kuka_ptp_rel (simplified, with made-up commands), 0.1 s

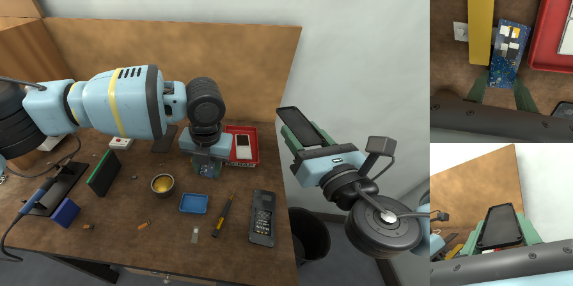R joints 130 49 -117 135 -23 -69 -70, 562 -127 145, 94 34 1, 34 -94 -1, 52. L joints 126 23 -95 95 90 -85 67, 527 71 13, 0 0 -100, -9 -100 0, 43. Torso joints 268. Base. Head 8 45. Camera 236 11 411, 70 10 -71, 14 -99 0

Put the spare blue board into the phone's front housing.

R: GRIP(42.4)
L: PTP_REL {A1 0.51, A2 0.23, A3 -0.59, A4 1.33, A5 0.27, A6 0.45, A7 1.48}
L: GRIP(39.4)
